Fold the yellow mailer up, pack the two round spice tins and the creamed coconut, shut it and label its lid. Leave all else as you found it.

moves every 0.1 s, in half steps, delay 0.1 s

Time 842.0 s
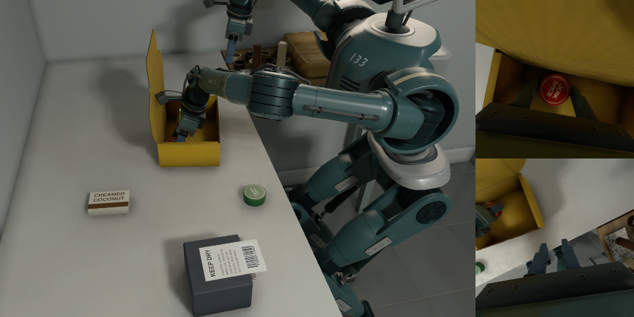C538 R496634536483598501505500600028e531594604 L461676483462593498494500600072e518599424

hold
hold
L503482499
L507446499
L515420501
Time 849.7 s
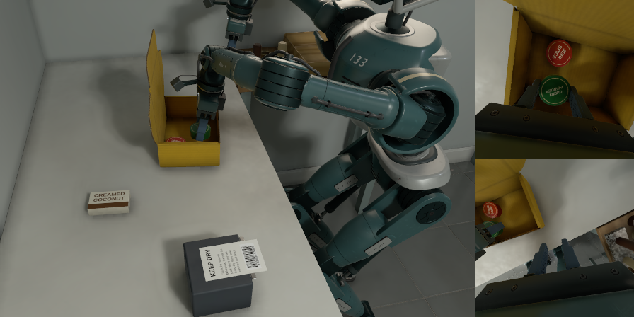C538 R496634536483598501505500600028e531594604 L478669485480598499494500600054e520593420

L500534500
L500530500
L500518500
hold
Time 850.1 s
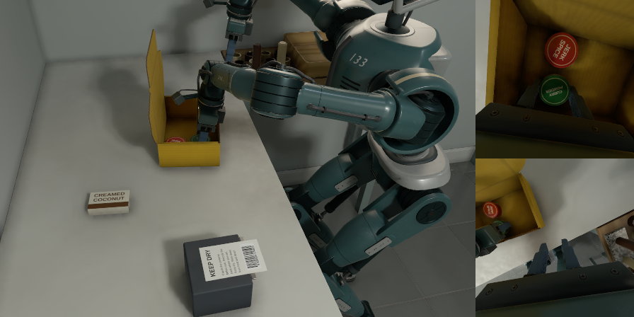C538 R496634536483598501505500600028e531594604 L478677485480598499494500600054e519597421

hold
L500500500500500500518
hold
hold
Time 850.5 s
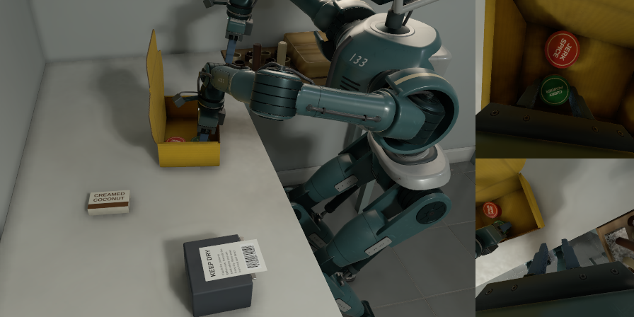C538 R496634536483598501505500600028e531594604 L478677485480598499494500600064e519597421

hold
L500480500
L500444500e510466498
L500418500
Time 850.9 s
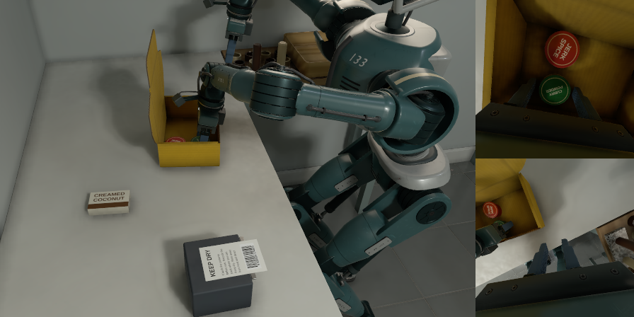C538 R496634536483599501505500600028e531594604 L478673485480598499494500600072e520593420

L504406500
L505408489
L507416472499498502500
L506440447500498504500e530464452
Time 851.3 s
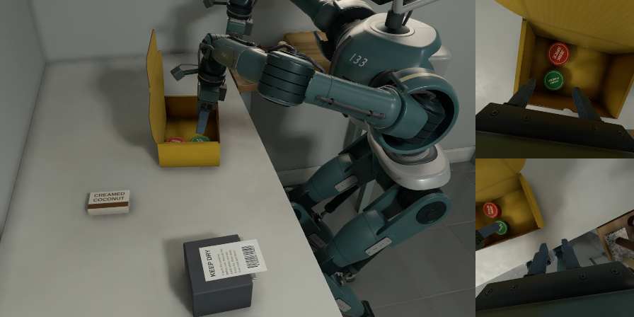C538 R496634536483598501505500600028e531594604 L479651482479598499494500600072e524585416

L502472419499498506500
L500496400499498506500
L501504396499498506500
L500502398498498508500e545502422
